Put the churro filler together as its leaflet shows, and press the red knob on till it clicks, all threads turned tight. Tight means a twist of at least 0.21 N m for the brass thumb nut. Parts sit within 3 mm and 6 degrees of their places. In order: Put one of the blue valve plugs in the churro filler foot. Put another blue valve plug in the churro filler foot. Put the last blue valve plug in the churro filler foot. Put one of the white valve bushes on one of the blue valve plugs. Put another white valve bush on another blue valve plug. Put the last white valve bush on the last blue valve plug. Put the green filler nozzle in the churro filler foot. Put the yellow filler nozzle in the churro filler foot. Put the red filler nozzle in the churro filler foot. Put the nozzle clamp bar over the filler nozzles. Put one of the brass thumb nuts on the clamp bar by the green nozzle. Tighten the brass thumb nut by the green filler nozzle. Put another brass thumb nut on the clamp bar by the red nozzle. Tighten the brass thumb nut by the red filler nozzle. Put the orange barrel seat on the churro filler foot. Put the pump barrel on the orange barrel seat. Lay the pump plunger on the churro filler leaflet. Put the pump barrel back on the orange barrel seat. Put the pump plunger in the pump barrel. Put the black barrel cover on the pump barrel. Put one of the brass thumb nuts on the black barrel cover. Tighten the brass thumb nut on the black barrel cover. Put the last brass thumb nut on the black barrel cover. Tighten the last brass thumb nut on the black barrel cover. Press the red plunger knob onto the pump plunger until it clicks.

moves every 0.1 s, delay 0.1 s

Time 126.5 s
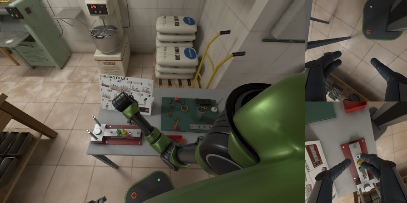C554 R476676343504598481475483405023t500479646i512519646m488519647e527654284 L440708232489596525538527411070t500544645i512457647m488457647e471628156 E472554

R576495509502526500500
R574498509503526500500
R572502508504527501500
R570506508505527501500
R570510507506527500500
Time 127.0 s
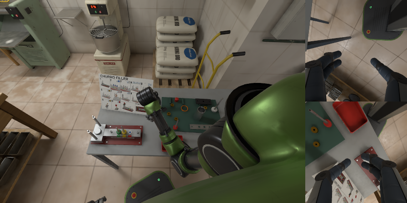C554 R505673347497599483445484418024t500479646i512520646m488519647e538656278 L440708232489596525538527411070t500544645i512457647m488457647e471628156 E472554

R569513507506526500500
R567515507505524500500
R564516507505522500500
R557516506504518499500
R548515505502514499500
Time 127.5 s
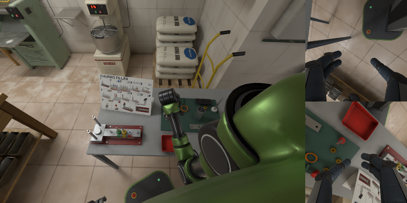C554 R531678350491599492420488441024t500479646i512520646m488519647e544656269 L440708232489596525538527411070t500544645i512457647m488457647e471628156 E472554

R534514504501509499500
R522512502501506499500
R511509501
R505505500
hold
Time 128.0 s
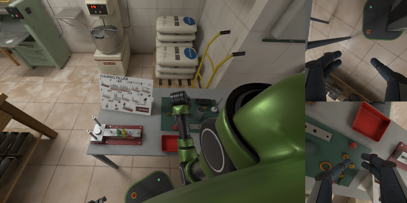C554 R545683351491599495413490452024t500478646i512520646m488519647e544656266 L440708232489596525538527411070t500544645i512457647m488457647e471628156 E472554

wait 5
R499499500
hold
hold
hold
R500512500
R500524500
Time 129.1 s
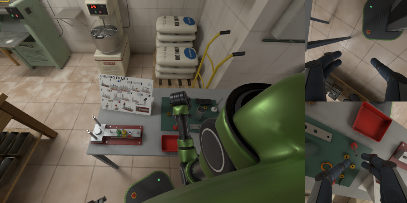C554 R545684352491600496413490452024t500479646i512520646m488519647e544656265 L440708232489596525538527411070t500544645i512457647m488457647e471628156 E472554

R500537499
R500545499
R500549499
R500550499500500500500
R500547499
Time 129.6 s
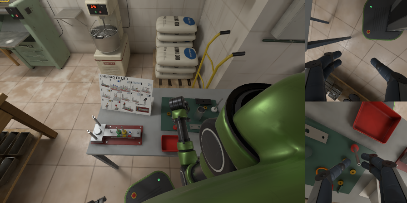C554 R545697352491600495413490452024t500478646i512520646m488519647e544656262 L440708232489596525538527411070t500544645i512457647m488457647e471628156 E472554

R500542499
R500532499
R500522500
hold
R500505500
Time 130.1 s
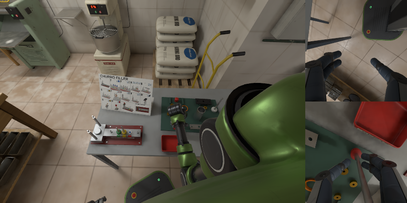C554 R545712352491599495413490452024t500478646i512520646m488519647e545656260 L440708232489596525538527411070t500544645i512457647m488457647e471628156 E472554

hold
Rt500505500i500496500m500496500
Rt500506500i500495500m500495500
Rt500506500i500495500m500495500
Rt500506500i500495500m500495500
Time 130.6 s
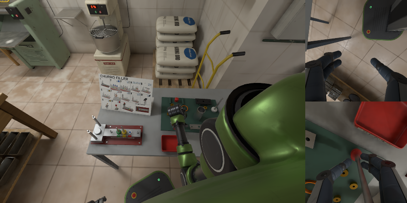C554 R545714352491600495413490452018t500482646i512517647m488517647e545656260 L440708232489596525538527411070t500544645i512457647m488457647e471628156 E472554

Rt500506500i500495500m500495500
Rt500506500i500495500m500495500
Rt500506500i500498500m500495500
Rt500500499i500500499m500495500
Rm500495500
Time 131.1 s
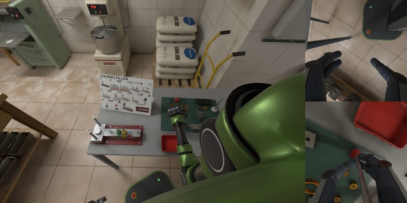C554 R545714352491600495413490452005t500490646i512513647m488510647e545656260 L440708232489596525538527411070t500544645i512457647m488457647e471628156 E472554

Rt500505498i500496498m500499499
Rt500510497i500493498m500497498
Rt500513495i500490497m500495497
Ri500488496
Rt500509496m500496498
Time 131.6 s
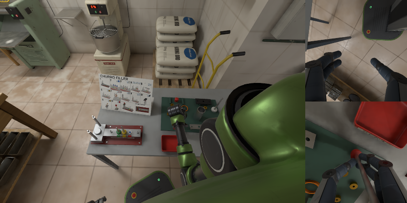C554 R545714352491600495413490452000t500493645i512515647m488504645e545656260 L440708232489596525538527411070t500544645i512457647m488457647e471628156 E472554

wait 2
R500495500
R498489500
R491482500501498500500
R481476501503495500500
R467468503503491500500
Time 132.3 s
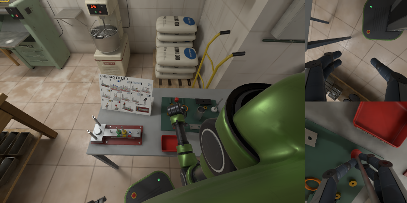C554 R544710352491600496413490451000t500493645i512514647m488503644e545656260 L440708232489596525538527411070t500544645i512457647m488457647e471628156 E472554

R455461504502487501500
R444454505500482501500
R437452504499478501500
R431453503498475501500
R427458500498473500500
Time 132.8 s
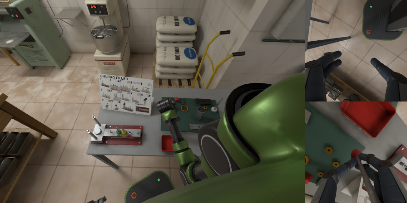C554 R525695354492600496425491434000t500493645i512514647m488503644e545656264 L440708232489596525538527411070t500544645i512457647m488457647e471628156 E472554

R423465496498472500500
R420474491497471500500
R418485486497470500500t500508497i500487495
R418496482497470500500
R420509478497471499500
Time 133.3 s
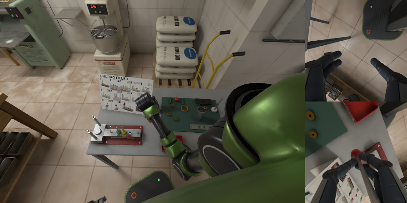C554 R495683351496599490455489411000t500493645i512514647m488503644e539656276 L440708232489596525538527411070t500544645i512457647m488457647e471628156 E472554

R425518475497473499500
R433525474497477499500
R442528476498480500500
R454529480498484500500
R466529484499488500500
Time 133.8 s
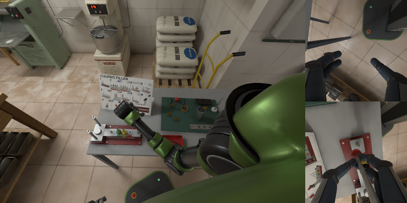C554 R468691343502599486487487402000t500493645i512514647m488503644e530655281 L440708232489596525538527411070t500544645i512457647m488457647e471628156 E472554

R478526490499492500500
R488521494
R495514497500498501500
hold
hold
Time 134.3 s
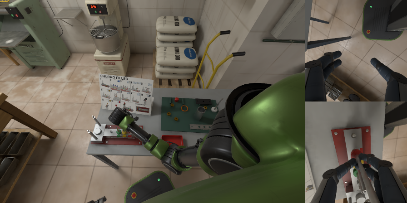C554 R460700339503599486496486401000t500493645i512514647m488503644e527654281 L440708232489596525538527411070t500544645i512457647m488457647e472628156 E472554

R501501500
hold
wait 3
R501505500
R501510500
R501512500500500499500
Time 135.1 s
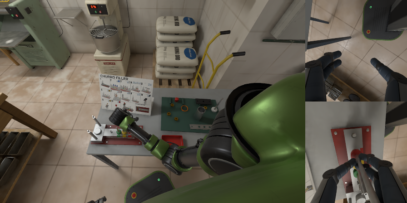C554 R460700339503599486496486401000t500493645i512514647m488503644e527654281 L440708232489596525538527411070t500544645i512457647m488457647e471628156 E472554

R500511500
R500510499i500486495
R500508499
hold
R501503500
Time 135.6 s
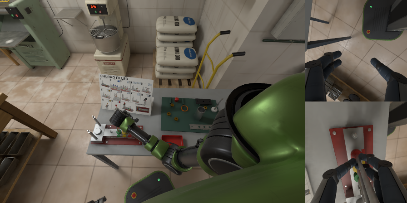C554 R460705339504599486496486401000t500493645i512514647m488503644e527654281 L440708232489596525538527411070t500544645i512457647m488457647e471628156 E472554

hold
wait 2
Rt500504499i500493498m500499500
Rt500499500i500499500m500499500
Rt500498500i500501500m500502500
Rt500497500i500502500m500503500
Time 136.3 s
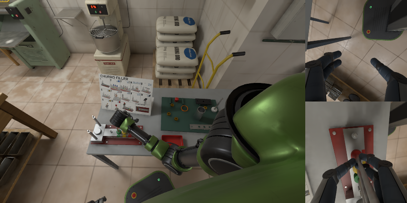C554 R460705340504599486496486401000t500492646i512515647m488503645e527654281 L440709232489596525538527411070t500544645i512457647m488457647e471628157 E472554

Rt500497500i500504500m500505500
Rt500490500i500508499m500510501
Rt500490500m500511501
Ri500502500m500510502
Ri500497500
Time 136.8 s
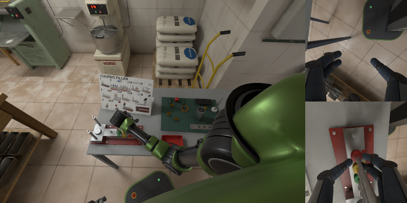C554 R460706339504599486496486401019t500482646i512523647m488514645e527654280 L440708232489596525538527411070t500544645i512457647m488457647e471628156 E472554

Rm500504501
hold
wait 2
R500495500
R500488499
R500478500
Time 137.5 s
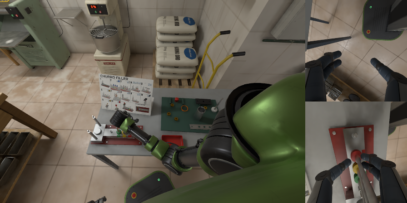C554 R460706339504599486496486401022t500480646i512519647m488519647e527654281 L440708232489596525538527411070t500544645i512457647m488457647e471628156 E472554

R501472499
R501476500
hold
hold
hold
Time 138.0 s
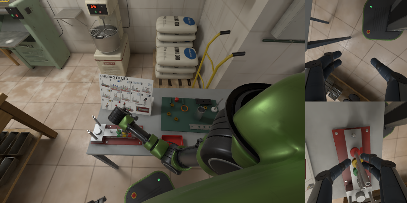C554 R460697339504599486496486401022t500480646i512519647m488519647e527654281 L440708232489596525538527411070t500544645i512457647m488457647e471628156 E472554

hold
R501499499
hold
Rt500492503i500508503m500508503
Rt500474505i500526505m500526505
Rt500460503i500543502m500543502
Rt500456497i500544497m500544497
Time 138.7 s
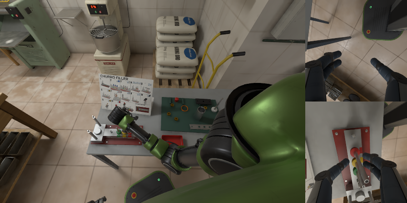C554 R460697339504599486496486401042t500470649i512529650m488529650e527654281 L440708232489596525538527411070t500544645i512457647m488457647e471628156 E472554

Rt500469495i500531495m500531495
hold
hold
hold
R501491500505508507500t500504499i500496499m500496499
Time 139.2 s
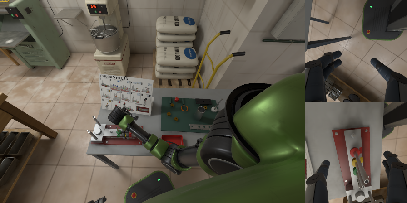C554 R460697339504599486496486401126t500425646i512574647m488573647e527654281 L440708232489596525538527411070t500544645i512457647m488457647e471628156 E472554

R503483499510516513500t500512500i500488500m500488500
R505475499513525519500
R506472499513530522500t500511499i500490499m500489499
R507470501511534523500t500510499i500490499m500489499
R508470502508535522500t500511500i500489500m500489500
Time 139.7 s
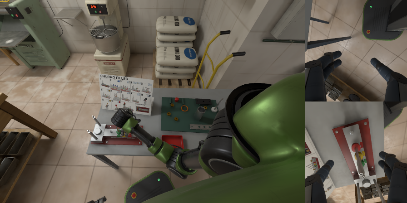C554 R460691339486599498476495403106t500438646i512561647m488561647e533656276 L440709232489596525538527411070t500544645i512457647m488457647e472628156 E472554

R509470504505536522500t500512500i500488500m500488500
R510472505502537521500t500512497i500488497m500487496
R513473507500537521500t500512493i500488493m500488492
R515475508498537521500t500513486i500487486m500486485
R517477510497537522500t500507496i500498500m500499500
